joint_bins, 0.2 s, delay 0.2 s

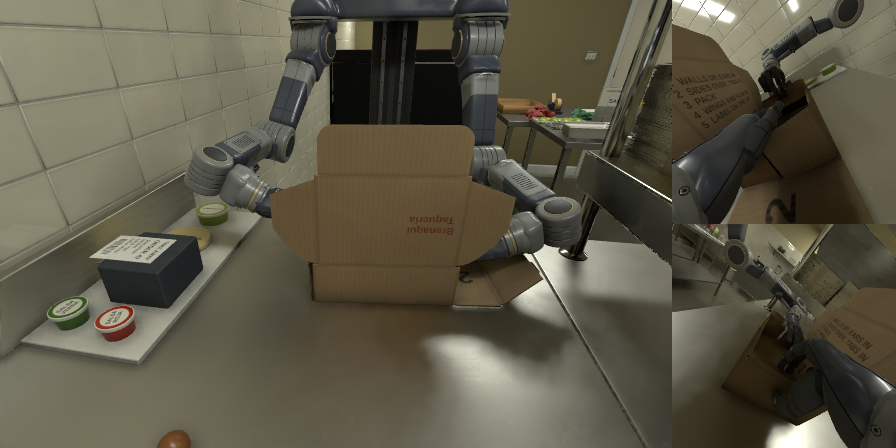R joints 14 49 -18 43 73 -98 -94, 554 -95 67, -4 39 -92, -10 91 39, 34, tips 15 25 123, 24 74 125, 6 75 125, -10 41 63, -22 39 57. L joints 14 32 1 53 67 -91 -88, 531 115 10, 2 -52 -85, -27 82 -51, 27, tips 54 -105 74, 27 -141 100, 4 -153 102, -17 -145 98, -40 -123 85. Torso joints 690. Base. Camera 1102 37 404, -87 -16 -46, -18 98 0

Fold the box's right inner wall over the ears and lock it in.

128 128 128 125 128 129 126 41 128 129 128 128 127 129 128 128 128 128 128 128 128 128 128 128 128 128 128 128 128 128 74 127 127 128 128 128 128 128 128 128 128 128 128 127 128 127 128 128 128 128
